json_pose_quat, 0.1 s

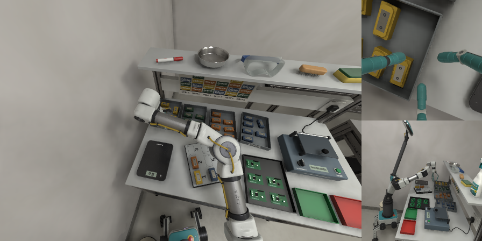R 767 37 71, 20 -7 -98, -82 53 -21, 55, tips 0 -34 200, 29 17 199, -29 17 200. Base. Camera 316 -15 736, 56 -9 -82, -16 -99 0
{"arm": {"position": [0.767, 0.037, 0.071], "rotation": [0.070, -0.477, 0.873, -0.080], "gripper": 0.055, "thumb": [0.000, -0.034, 0.200], "index": [0.029, 0.017, 0.199], "middle": [-0.029, 0.017, 0.200]}, "base": [0.000, 0.000, 0.000]}

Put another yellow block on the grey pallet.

{"arm": {"position": [0.814, 0.062, 0.059], "rotation": [0.104, -0.553, 0.821, -0.094], "index": [0.029, 0.017, 0.200]}}
